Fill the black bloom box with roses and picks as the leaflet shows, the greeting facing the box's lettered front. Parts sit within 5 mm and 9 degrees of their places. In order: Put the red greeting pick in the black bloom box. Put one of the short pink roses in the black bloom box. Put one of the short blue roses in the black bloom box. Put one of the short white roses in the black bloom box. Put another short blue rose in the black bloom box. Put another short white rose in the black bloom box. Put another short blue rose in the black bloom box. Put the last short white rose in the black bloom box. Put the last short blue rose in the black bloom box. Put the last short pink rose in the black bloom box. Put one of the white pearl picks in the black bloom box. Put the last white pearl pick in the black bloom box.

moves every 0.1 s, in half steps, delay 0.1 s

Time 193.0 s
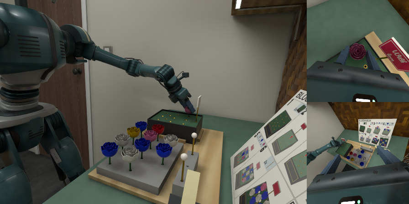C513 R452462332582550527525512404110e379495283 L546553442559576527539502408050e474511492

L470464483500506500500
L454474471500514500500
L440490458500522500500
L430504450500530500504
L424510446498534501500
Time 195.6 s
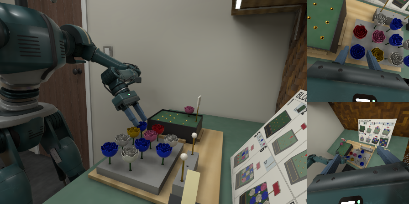C513 R452462332582550527525512404110e379495283 L493559403560576476462500407054e471519491

L502512499
L502506499
hold
hold
L500500500500500500485
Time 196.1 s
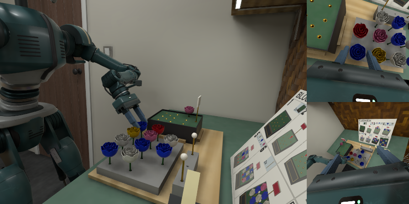C513 R452462332582550527525512404110e379495283 L494561402560576476462500407054e470520491

hold
hold
hold
hold
L500500500500500500495
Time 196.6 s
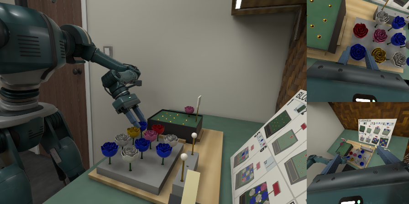C513 R452462332582550527525512404110e379495283 L494561402560576476462500407043e470520491

hold
hold
L500480500
L500456500
L503430501
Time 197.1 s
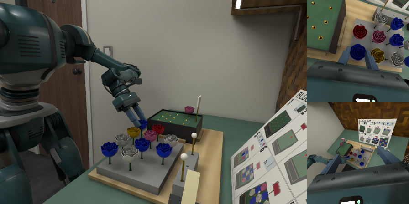C513 R452462332582550527525512404110e379495283 L494558402560576475462500407043e470519490

L505414502500498500500
L519416510500494500500
L536430519500490500500e515458506
L549452525500480500500
L555470529500470500500
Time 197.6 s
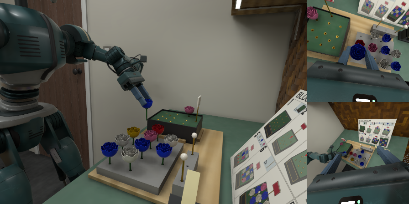C513 R452462332582550527525512404110e379495283 L498539405561576478466500406043e474510490

L562476534499468503500
L572476538499466503500
L576476542500466500500
L576474542500466500500
L576472542498466501500
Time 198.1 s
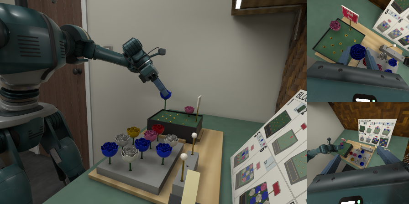C513 R452462332582550527525512404110e379495283 L518530416564577499499499400043e476505490

L573474540498466501500
L564478537501466502500e511474482
L556486531501466502500e512462484
L552502528500472500500
L548524528500480500500
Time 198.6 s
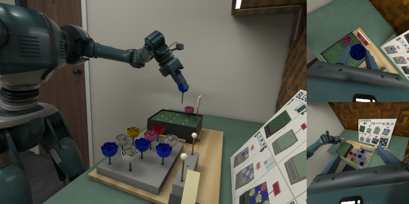C513 R452462332582550527525512404110e379495283 L535525426559579518531498405043e479498486

L531558519500490500500
L511582508500496500500
L503572501499498498500
L500548500
L498524501
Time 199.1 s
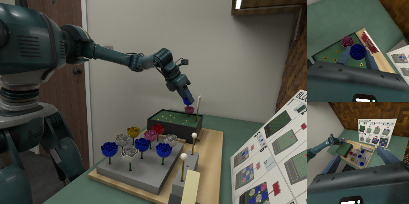C513 R452462332582550527525512404110e379495283 L541541430558579522539498408043e478504485

L498508501
hold
hold
L500504500
L500508500
L500512500
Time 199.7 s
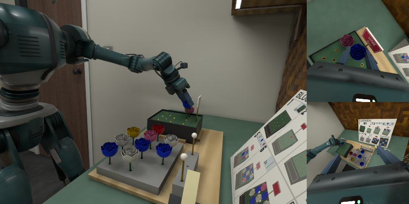C513 R452462332582550527525512404110e379495283 L541544430558579522539498408043e477505486

L500516500
L500520500
L498524501
L497526499498500501500
L500526500
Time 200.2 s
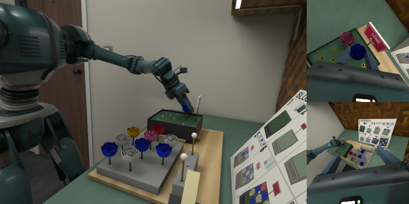C513 R452462332582550527525512404110e379495283 L541549430558579522539498408043e477507485

L500522500
L500516500
L500510500
L500506500
hold
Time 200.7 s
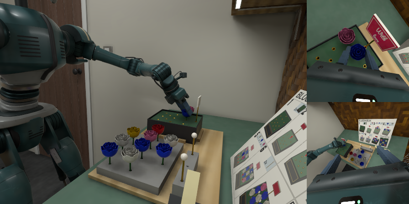C513 R452462332582550527525512404110e379495283 L541553430558579522539497408043e476510485

hold
L500502500501500502510
L500502500501500502507
hold
hold
L496490497
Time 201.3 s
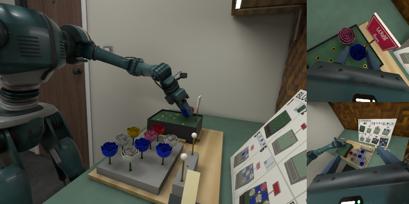C513 R452462332582550527525512404110e379495283 L541554430557579522539498408050e476510485

L490472494
L483462482499504498500
L476468465501510497500
L473482448502520499500
L471498436501528497500
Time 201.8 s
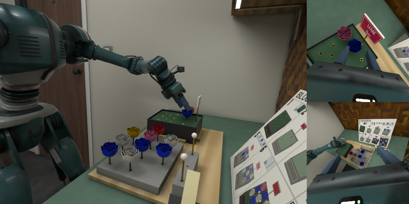C513 R452462332582550527525512404110e379495283 L537547424559578519533498406050e477508484

L468508426501532497504
L468512422501534497500
L468510419501536497500
L466510418501534497500
L465510417500534496500e504498466
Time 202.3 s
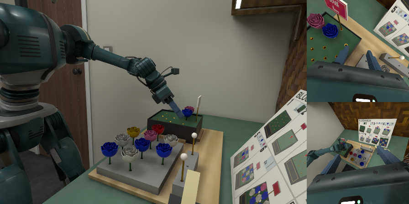C513 R452462332582550527525512404110e379495283 L528549403564577500502499400054e478509478

L465512417500536496500e502500467
L467510420501534497500
L466510423501532497500
L471508432499530498500
L479506450499522498500
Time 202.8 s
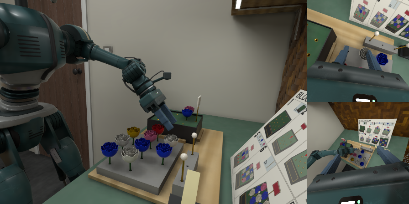C513 R452462332582550527525512404110e379495283 L519552380564575480470500404054e478510467

L488504470499512498500
hold
L499500498500502500500
hold
hold
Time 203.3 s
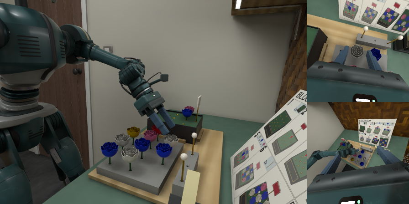C513 R452462332582550527525512404110e379495283 L517552375562574475462500407054e478511464

L503512498
L509526495
L509530495
L507528496
L505522497
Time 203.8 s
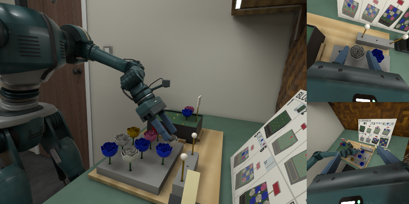C513 R452462332582550527525512404110e379495283 L518558374562574475462500407054e477513463

L504516500
L502510499
L502508499
hold
hold
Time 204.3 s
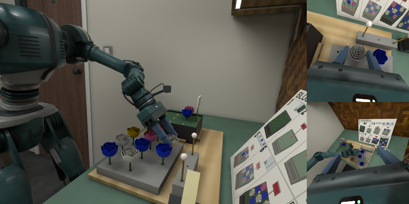C513 R452462332582550527525512404110e379495283 L519561374562574475462500407054e476515462

L500498500500500500485
hold
L500500500
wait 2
L500500500500500500494
hold
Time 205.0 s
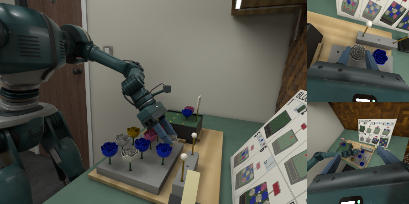C513 R452462332582550527525512404110e379495283 L519561374562574475462500407043e476515462

hold
L500480500
L500458500
L503432501
L505412504
L508414518500496500500e515454515
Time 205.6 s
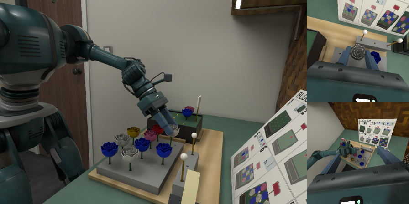C513 R452462332582550527525512404110e379495283 L520550374562574475462500407043e477511463

L513428532500490500500
L518450540500480500500
L521470546500470500500
L523476554502466499500
L526476563502466499500
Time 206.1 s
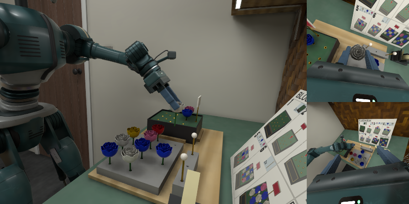C513 R452462332582550527525512404110e379495283 L524534384566574486479499402043e480503466

L528476567499466498500
L528474567499466498500
L527474565500466500500
L526476563500466500500e504474519
L523480558500466500500e505462513
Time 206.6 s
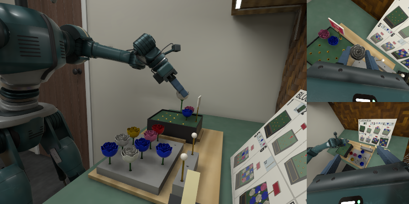C513 R452462332582550527525512404110e379495283 L531527402567574507512499401043e481500471

L518486549500468500500e504466507
L517504548502472499500e502476508
L519526547502478499500
L514556533500486500500
L503580514
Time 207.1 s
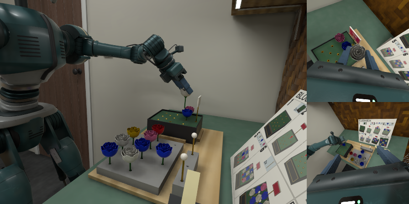C513 R452462332582550527525512404110e379495283 L536529416564573525537499407043e481493475

L499572503500498500500
L498548501
L500524500
hold
hold
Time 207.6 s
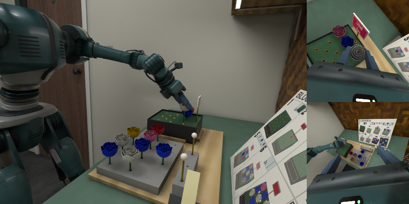C513 R452462332582550527525512404110e379495283 L536543417563573526539499408043e480500475

hold
L497504499499500498500
L497508499
L500512500
L500514500
L500520500
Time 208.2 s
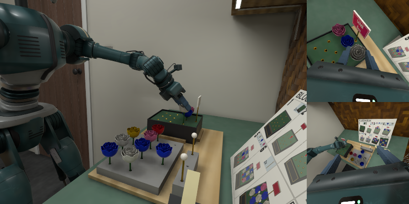C513 R452462332582550527525512404110e379495283 L536545417564573526539498408043e480501475

L500524500
L500526500
L498526501
L498522501
L500516500
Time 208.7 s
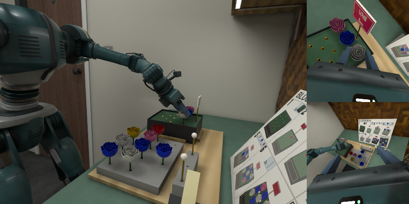C513 R452462332582550527525512404110e379495283 L536551417564572526539498408043e479504475

L500510500
L500506500
hold
hold
L500502500500500500510
L500502500498500501507
